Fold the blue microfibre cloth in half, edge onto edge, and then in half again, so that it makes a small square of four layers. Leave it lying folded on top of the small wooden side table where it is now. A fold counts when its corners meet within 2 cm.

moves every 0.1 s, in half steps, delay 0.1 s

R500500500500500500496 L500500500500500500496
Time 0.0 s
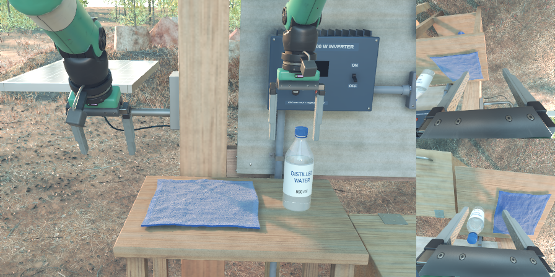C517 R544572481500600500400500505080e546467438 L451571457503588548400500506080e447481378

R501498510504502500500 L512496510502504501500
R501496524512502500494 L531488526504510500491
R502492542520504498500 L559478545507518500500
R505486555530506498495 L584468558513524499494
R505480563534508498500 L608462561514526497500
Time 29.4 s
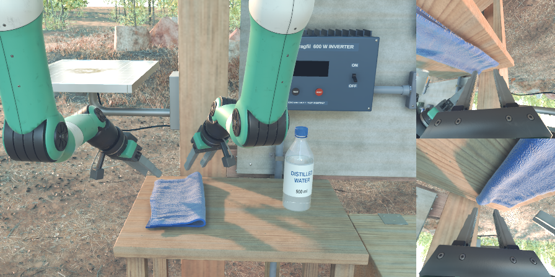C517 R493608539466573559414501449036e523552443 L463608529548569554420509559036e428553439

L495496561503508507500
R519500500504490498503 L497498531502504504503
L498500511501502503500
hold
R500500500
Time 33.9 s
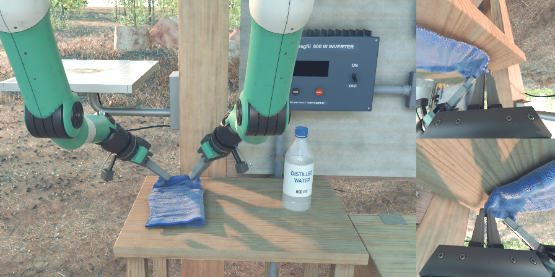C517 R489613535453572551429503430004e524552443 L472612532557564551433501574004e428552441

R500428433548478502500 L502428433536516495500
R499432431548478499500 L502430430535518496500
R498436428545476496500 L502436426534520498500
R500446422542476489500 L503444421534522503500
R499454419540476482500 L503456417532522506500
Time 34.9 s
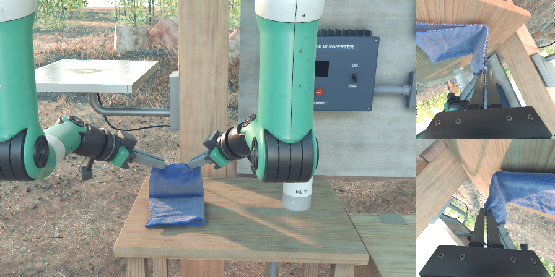C517 R489596506447551568457553427004e527553402 L472596502568546557455464582004e425554406

R504548434518504457500 L501554432512508529500
R502546444516506463500 L499554442512504526500
R500540455515506469500 L499550452509502523500
R497526467512504477500 L498538466505502518500
L498524480
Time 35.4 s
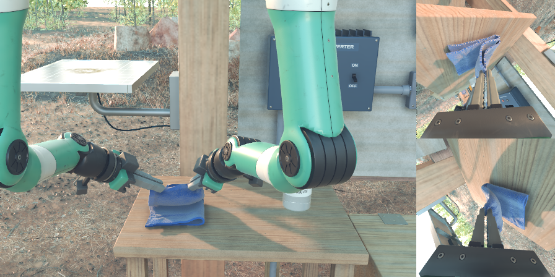C517 R490605494463555575471569434004e538550396 L472605490561553559466451580004e421552398

L498512492501500506500
L499504497
R502502501
hold
hold
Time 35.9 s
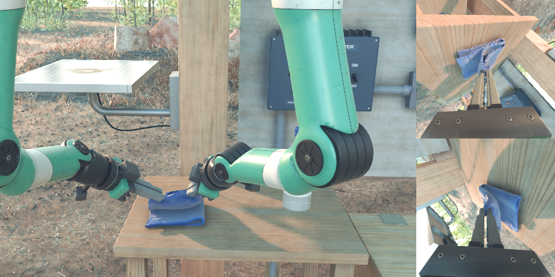C517 R489606492466555576474572436004e540550397 L472607488560554559468449580004e420552397

R496510491502502494500 L494510494502500504500
R493518481504504490500 L490518486502500508500
R490526475507506485500 L488530478504500512500
R491528473508508484500 L490534475505500515500
R493526477510508485500 L493536474506500513500
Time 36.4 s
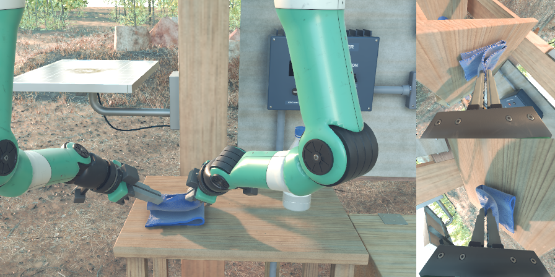C517 R488610489470556578476574437004e545550401 L471610486557556560470446579004e418551396

R497522479509508486500 L495530478504500512500
R499514487508506491500 L496520483
L498512492
R501502498
hold
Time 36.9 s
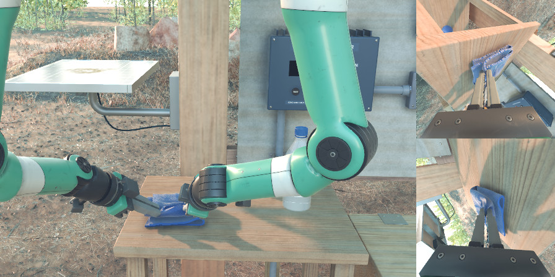C517 R487613486477554581479579442004e547551407 L470615483554558561473443578004e416551395

hold
L498500499
R502500501500500500520 L498500499500498500520
hold
R501498498 L498498499
R501496498 L498496499
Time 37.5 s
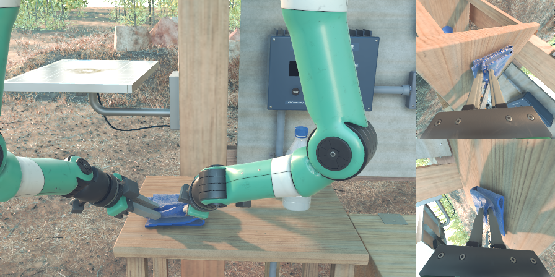C517 R488613486477554581479579442023e547551407 L470615483554558561473443578024e415550395

R500492496 L497492498
R504480490 L491480492
R509462486500500500515 L480462487502500501516
R522440499 L460440492
R534422514498500499512 L444422498502500501512
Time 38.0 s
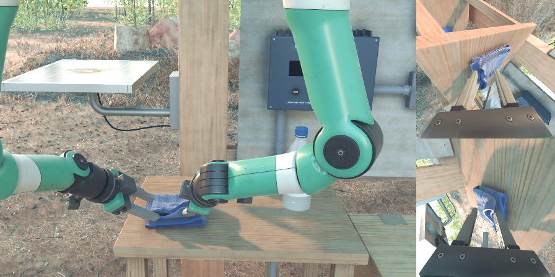C517 R489608485477554581479579442039e550550406 L467610481553558562473443577040e416549391

R538420529 L441420508503498499500
R537428535 L446428511
R525450528503500499500 L461452509
R514470519
hold
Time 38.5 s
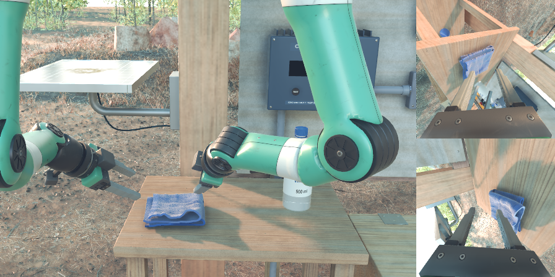C517 R495596490477554581480579442050e548548396 L458598482553557563472442577050e428547385

hold
hold
R500500500
hold
hold
hold
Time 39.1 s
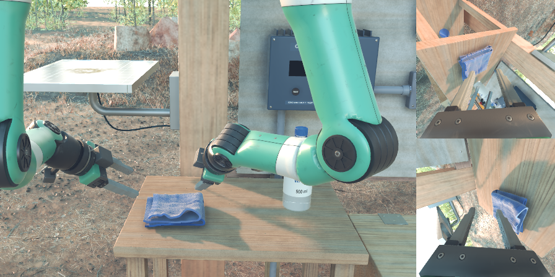C517 R495596490477554581480579442050e548548395 L458598483553557563472442576050e429547385

hold
hold
hold
hold
hold
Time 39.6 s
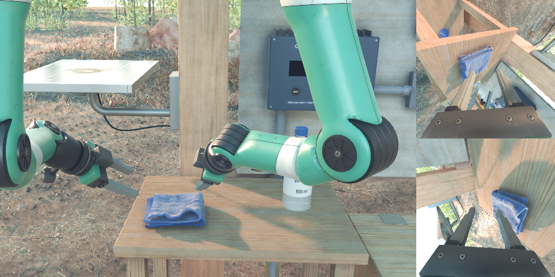C517 R495596490477554581480579442050e548548395 L458598483553557563472442576050e429547385

hold
hold
hold
hold
hold
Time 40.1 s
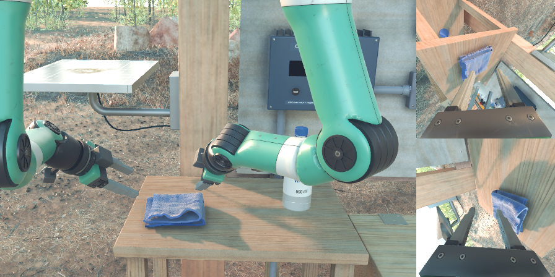C517 R495596490477554581480579442050e548548395 L458598483553557563472442576050e429547385

done
